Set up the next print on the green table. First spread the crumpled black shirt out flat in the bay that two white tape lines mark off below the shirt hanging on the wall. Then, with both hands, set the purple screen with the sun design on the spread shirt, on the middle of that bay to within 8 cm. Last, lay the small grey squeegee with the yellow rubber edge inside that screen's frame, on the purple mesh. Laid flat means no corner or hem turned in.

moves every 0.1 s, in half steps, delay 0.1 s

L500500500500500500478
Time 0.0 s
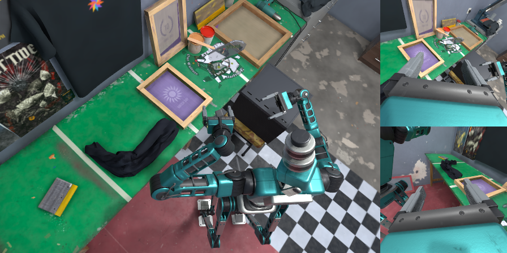C565 R633768402409517462458470586094e714792366 L554721374502542591600491502094e501740294

R500500500474504489500 L483520515498496499500
R500500500436512471500 L458550539492488499500
R499502502414516462500 L440568555490482498500
R500500500408518460500 L435570558490480498500
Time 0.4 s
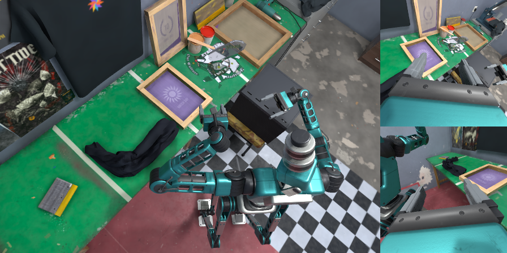C565 R633768402409517462464514592094e717790366 L547730381496546588599490510072e500753308

R500500500407518459500 L436572556490480498500
R501498498407516459500 L437572554490480498500
R502500501407518459500 L436572556488478497500
R499500502407518459490 L436572556488478497500
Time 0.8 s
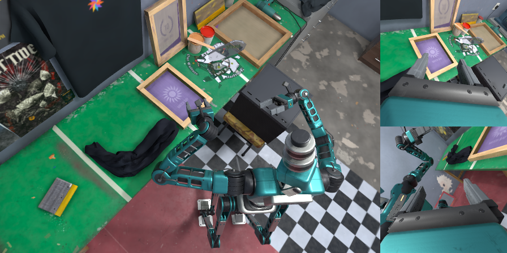C565 R633768402409517462490580559094e721785367 L533746394484554583596489525072e503768314

R502494501440516473500 L436570556490480498500
R503484503493516491500 L434572555490480498500
R503478503526516500500 L436572556490480498500
R503476503535516504500 L437570554492482499500
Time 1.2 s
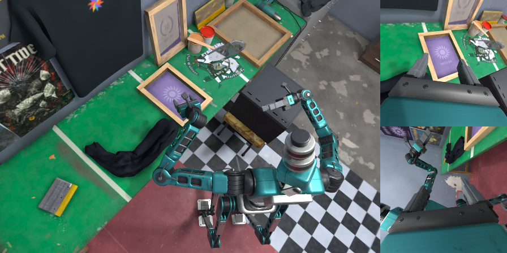C565 R633765403407520468505591542084e725783366 L521760405475560576592490539072e504772314

R503476503535516504500 L437568554492482499500
R503476503533514503500 L437570554490480498500
R505476504533514503500 L436570556490480498500
R505476504533514503500 L436570556490480498500
